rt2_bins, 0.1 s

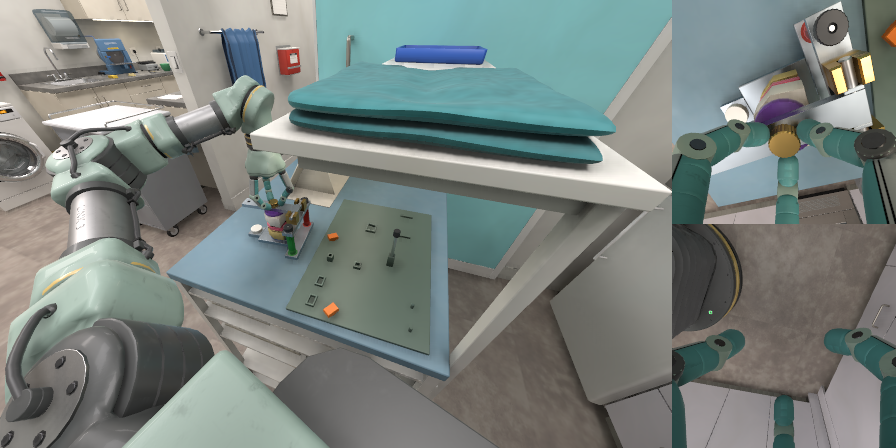R 233 -440 57, 0 0 -100, -3 -100 0, 70, tips 0 -43 147, 38 22 147, -37 21 147. L 417 473 136, 0 0 -100, 47 -88 0, 26, tips 0 20 146, 15 -13 145, -21 -8 146. Base. Head 34 40. Camera 93 48 482, 63 43 -65, 56 -83 0

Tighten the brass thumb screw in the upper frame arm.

0 128 128 128 128 128 128 129 128 128 128 128 128 128 128 128 128 131 124 133 127 131 125 195 128 130 128 129 128 128 127 127 128 128 128 128 128 128
